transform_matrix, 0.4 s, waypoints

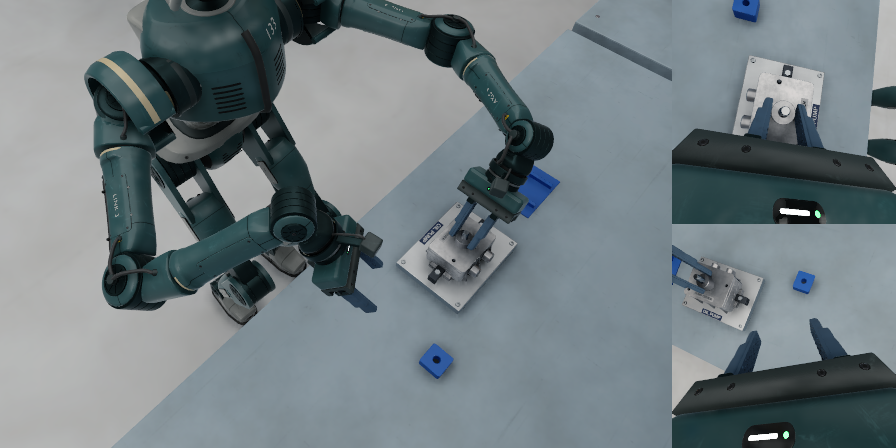R 561 -150 151, 47 31 -83, 55 -84 0, 69. L 604 74 78, -1 -60 -80, -100 2 -1, 32. Base. Camera 774 -471 928, -36 40 -84, 73 68 1
right matrix: 0.690 0.550 0.471 0.561 0.455 -0.835 0.309 -0.150 0.563 0.002 -0.826 0.151; gripper: 0.069
left matrix: -0.019 -1.000 -0.005 0.604 -0.796 0.018 -0.605 0.074 0.605 -0.007 -0.796 0.078; gripper: 0.032
base: 0.000 0.000 0.000

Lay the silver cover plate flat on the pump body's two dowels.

right matrix: 0.690 0.550 0.471 0.561 0.455 -0.835 0.308 -0.150 0.563 0.002 -0.826 0.152
left matrix: -0.018 -1.000 -0.004 0.604 -0.796 0.017 -0.605 0.074 0.605 -0.007 -0.797 0.078; gripper: 0.046
